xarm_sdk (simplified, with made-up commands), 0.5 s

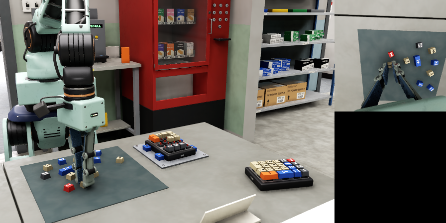R 625 19 27, 0 -1 -100, -91 -42 0, 15. Camera 1341 -91 385, -88 38 -28, 40 92 0
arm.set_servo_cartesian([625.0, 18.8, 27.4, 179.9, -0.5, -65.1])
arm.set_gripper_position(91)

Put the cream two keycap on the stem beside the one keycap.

arm.set_servo_cartesian([606.5, 53.2, 66.3, 180.1, -0.4, -67.5])
arm.set_gripper_position(62)
